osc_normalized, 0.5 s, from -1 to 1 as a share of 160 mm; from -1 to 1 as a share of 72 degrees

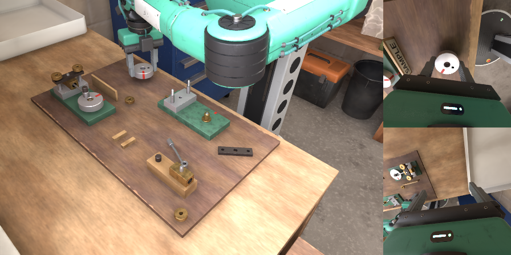R 574 -368 284, 0 0 -100, 0 -100 0, 110. L 408 -112 45, 0 0 -100, -97 23 0, 58. Camera 849 528 518, -53 -52 -67, -73 68 5

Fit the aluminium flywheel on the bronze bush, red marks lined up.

[0.000, 0.000, 0.000, 0.000, 0.000, 0.000, -1.00, 0.003, 0.243, 0.248, -0.001, -0.001, 0.263, 0.12]
